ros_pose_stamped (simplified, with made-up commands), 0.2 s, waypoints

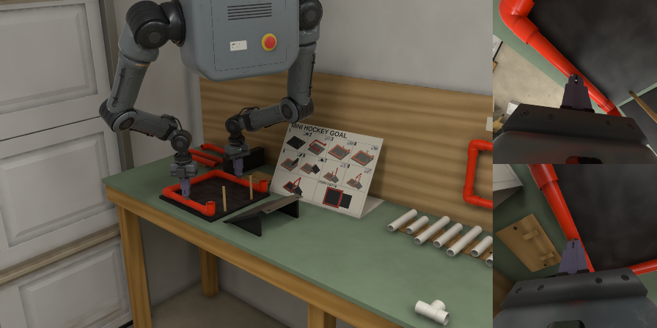R 441 -190 68, 0 0 -100, -9 100 0, 2. L 359 73 69, 0 0 -100, -61 -79 0, 3. Base. Camera -1390 665 873, 84 -41 -36, -45 -89 -4
right_pose: {position: {x: 0.4414, y: -0.1902, z: 0.0678}, orientation: {x: 0.043, y: -0.999, z: 0.002, w: 0.001}}
right_gripper: {position: 0.0018}
left_pose: {position: {x: 0.3589, y: 0.0735, z: 0.0695}, orientation: {x: -0.946, y: 0.324, z: 0.001, w: 0.001}}
left_gripper: {position: 0.0027}
base: {forward: 0.0000, left: 0.0000, turn_left: 0.000}

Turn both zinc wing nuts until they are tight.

right_pose: {position: {x: 0.4404, y: -0.1892, z: 0.0678}, orientation: {x: 0.045, y: -0.999, z: 0.002, w: 0.001}}
right_gripper: {position: 0.0408}
left_pose: {position: {x: 0.3589, y: 0.0735, z: 0.0695}, orientation: {x: -0.946, y: 0.324, z: 0.000, w: 0.000}}
left_gripper: {position: 0.0408}
